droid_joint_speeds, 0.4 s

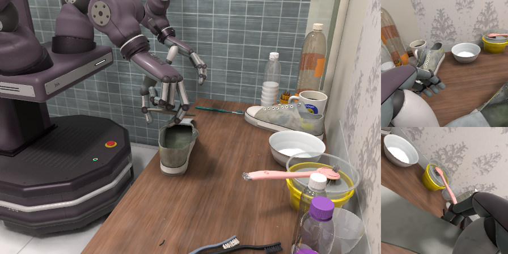R joints -27 35 -43 110 -5 0 -9, 629 -361 205, 3 -20 -98, 100 3 2, 33, tips 15 13 139, 24 62 141, 6 61 140, -9 32 69, -22 32 62. L joints 10 36 30 122 55 -29 -37, 544 16 165, 9 -46 -88, -98 -21 0, 114, tips 15 24 137, 21 -109 141, 4 -109 140, -13 -110 136, -28 -111 118. Torso joints 228. Camera 879 -966 521, -26 85 -46, 96 29 0

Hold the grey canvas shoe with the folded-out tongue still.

[0.23, -0.07, 0.27, -0.03, -0.15, 0.04, -0.13, 0.72, 0.000, 0.000, 0.000, 0.000, 0.000, 0.000, 0.000, 0.000, 0.000, 0.000, 0.000, 0.000, 0.000, 0.000, 0.000, -0.08, 0.41, -0.03, -0.16, -0.24, -0.23, 0.14, 0.00, 0.000, 0.000, 0.000, 0.000, 0.000, 0.000, 0.000, 0.000, 0.000, 0.000, 0.000, 0.000, 0.000, 0.000, 0.000, 0.000]
